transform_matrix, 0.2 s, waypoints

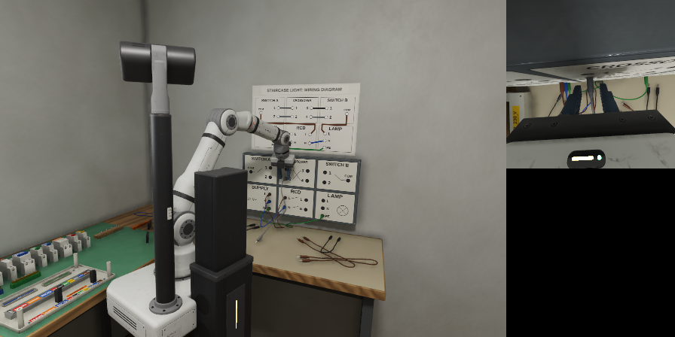R 53 -660 276, 12 -41 -91, -96 -28 0, 31. Base. Camera -730 605 556, 61 -78 -16, -79 -62 2
matrix: 0.252 -0.961 0.116 0.053 -0.869 -0.277 -0.409 -0.660 0.425 0.003 -0.905 0.276; gripper: 0.031
base: 0.000 0.000 0.000

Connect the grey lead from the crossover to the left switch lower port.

matrix: 0.244 -0.963 0.114 0.045 -0.871 -0.269 -0.412 -0.632 0.427 0.001 -0.904 0.297
